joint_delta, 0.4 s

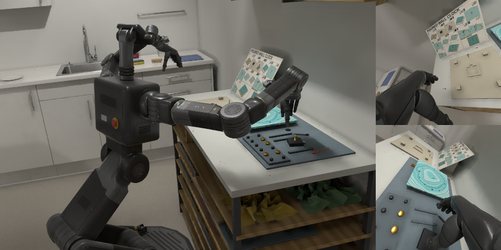R joints 93 80 -67 78 111 -82 -44, 478 -494 114, -1 0 -100, 73 69 0, 77, tips 15 1 125, 21 93 125, 4 93 125, -12 94 122, -28 94 107. L joints 114 57 -67 111 81 -99 51, 475 253 242, 0 0 -100, -100 0 0, 96, tips 15 12 123, 21 -106 124, 4 -106 125, -13 -107 122, -28 -104 102. Torso joints 204. Base. Camera -700 -1330 645, 58 73 -36, 76 -64 -7

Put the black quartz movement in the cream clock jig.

R439481494384533504342498t500500499i500499500m500499500r500500500l501497501 B500500500
